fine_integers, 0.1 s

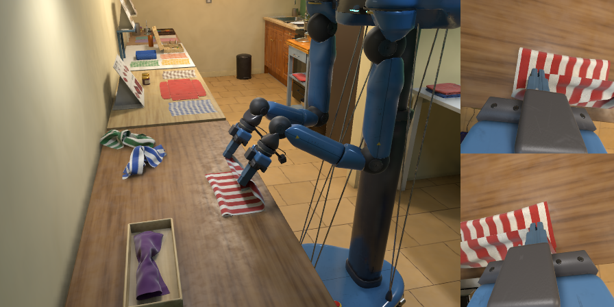R 484 -113 899, 57 0 -82, 0 -100 0, 2. L 473 108 899, 57 0 -82, 0 -100 0, 2. Base. Camera 734 1233 1540, -17 -89 -42, -98 20 -2
48370,-11292,89943,-29943,-2,-9440,224,47342,10840,89876,29978,54,9372,227,0,0,0

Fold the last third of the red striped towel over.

49986,-11325,88777,-30160,2,-8798,362,48900,10907,88656,30162,56,8787,0,8,-1,0
